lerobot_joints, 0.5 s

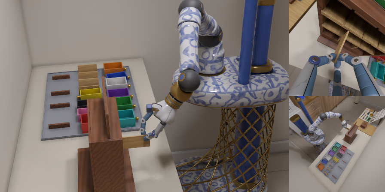R joints -57 48 20 77 119 -57 13, 412 529 977, 59 3 -80, 2 -100 -2, 0, tips 0 -10 145, 5 5 145, -5 5 144. Torso joints 559. Base. Camera 543 1784 1871, -9 -86 -50, -99 12 -3
{"j1.pos": -56.6, "j2.pos": 47.8, "j3.pos": 19.9, "j4.pos": 76.9, "j5.pos": 119.4, "j6.pos": -57.4, "j7.pos": 12.6, "grip.pos": 0, "thumb_x.pos": 0.0, "thumb_y.pos": -10.4, "thumb_z.pos": 145.4, "index_x.pos": 5.3, "index_y.pos": 4.7, "index_z.pos": 144.6, "middle_x.pos": -5.2, "middle_y.pos": 4.8, "middle_z.pos": 144.2, "t1.pos": 558.5, "forward.pos": 0.0, "left.pos": 0.0, "turn_left.pos": 0.0}

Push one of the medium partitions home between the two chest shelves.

{"j1.pos": -55.7, "j2.pos": 48.7, "j3.pos": 19.9, "j4.pos": 75.2, "j5.pos": 119.5, "j6.pos": -57.3, "j7.pos": 11.1, "grip.pos": 11, "thumb_x.pos": 0.0, "thumb_y.pos": 9.6, "thumb_z.pos": 133.4, "index_x.pos": -16.4, "index_y.pos": -9.7, "index_z.pos": 126.2, "middle_x.pos": 15.8, "middle_y.pos": -10.0, "middle_z.pos": 126.8, "t1.pos": 558.5, "forward.pos": 0.1, "left.pos": 0.0, "turn_left.pos": 0.0}
